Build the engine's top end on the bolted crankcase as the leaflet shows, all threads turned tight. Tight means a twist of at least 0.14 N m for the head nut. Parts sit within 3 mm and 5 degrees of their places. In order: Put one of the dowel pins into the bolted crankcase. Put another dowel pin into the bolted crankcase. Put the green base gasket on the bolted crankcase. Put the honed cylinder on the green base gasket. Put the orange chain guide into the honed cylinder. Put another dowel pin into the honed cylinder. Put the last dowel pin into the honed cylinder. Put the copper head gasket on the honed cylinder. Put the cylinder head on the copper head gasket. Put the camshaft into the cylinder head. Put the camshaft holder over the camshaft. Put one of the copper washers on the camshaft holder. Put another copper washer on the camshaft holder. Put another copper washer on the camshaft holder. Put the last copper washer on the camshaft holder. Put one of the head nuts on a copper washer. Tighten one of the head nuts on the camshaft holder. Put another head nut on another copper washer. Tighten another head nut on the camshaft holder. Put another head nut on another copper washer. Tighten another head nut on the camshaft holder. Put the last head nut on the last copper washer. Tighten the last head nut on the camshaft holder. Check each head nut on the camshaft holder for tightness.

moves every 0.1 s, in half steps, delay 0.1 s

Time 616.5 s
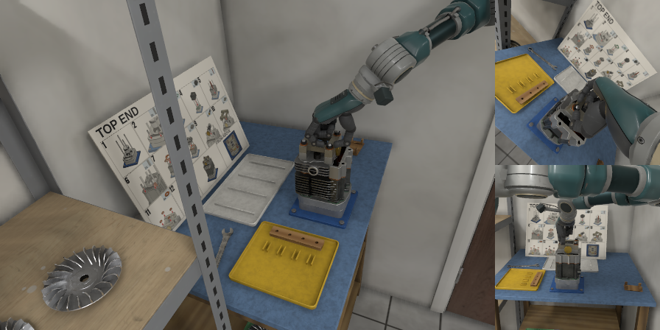C534 R537609421495600501402495520009t516530607i518564608m506544571r490541563l478539556e635546456

Rl500500502
Rm500500501r500500502l500500502
R501496498
R503480499r500499501
R503464502500496500500
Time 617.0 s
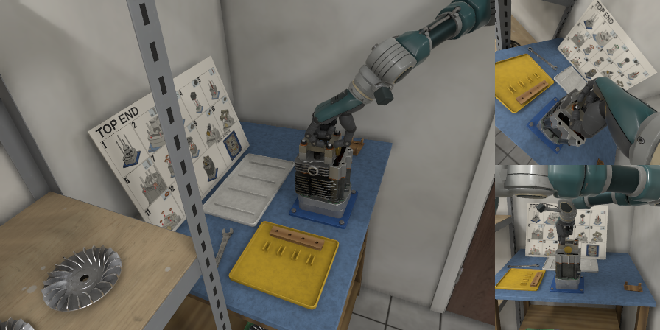C534 R537609421495600501402495520009t517530607i518564608m506543574r490541566l478539560e635546456

R504470508500484500500
R507486512500472500500
R508496517500466500500
R508500520500464500500
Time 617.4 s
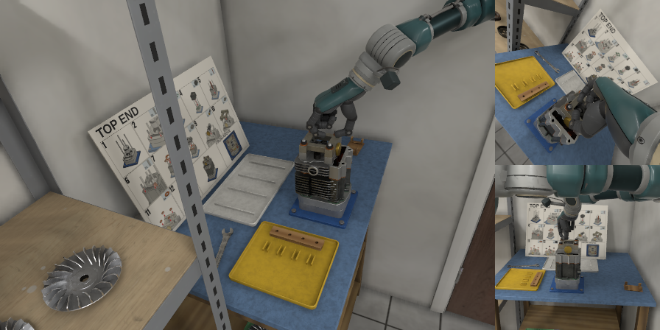C534 R538604423495600501400495506009t517530607i518564608m506543574r490540566l478539560e639544455

R508502520500466500500
R509500518500466500500
R509498518500466500500
R508498520500464500500
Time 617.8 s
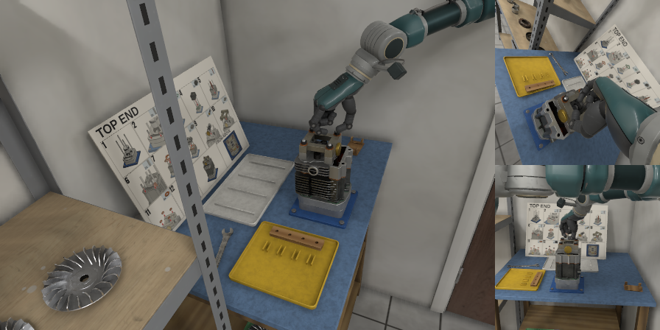C534 R540604428495600499402495480009t517530607i518564608m506543574r490540566l478539560e644543455

R508500520500464500500
R509502518500466500500
R509500518500466500500
R509498518500466500500
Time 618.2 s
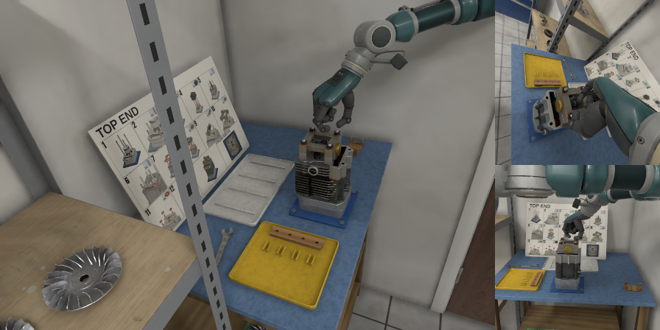C534 R542604433495600498410495456009t517530607i518564608m506543574r490540566l478539560e645543455

R507498514497470501500
R506500509497478501500
R504500505500486500500
hold
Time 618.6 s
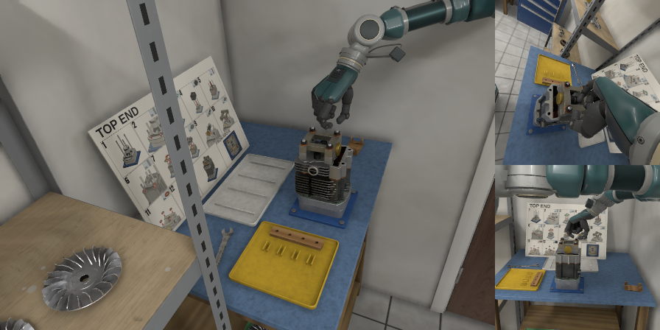C534 R543604436495600496420494440009t517530607i518564608m506543574r490540566l478539560e643544455

hold
hold
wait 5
R506502492500498500500
R508504488e504492501
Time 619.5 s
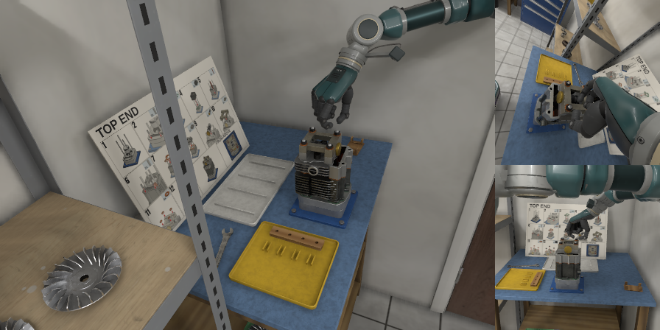C534 R543604436496600496421494439009t517530607i518564608m506543574r490540566l478539560e643544455

R508504488500498500500
R504502491502498501500
R503506492
R501508496
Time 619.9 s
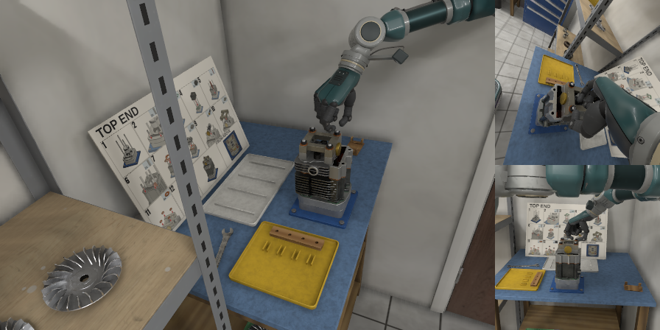C534 R544606434496600497422495437009t517530607i518564608m506543574r490540566l478539560e643543455

R501514498
R502518497
R502512497
hold
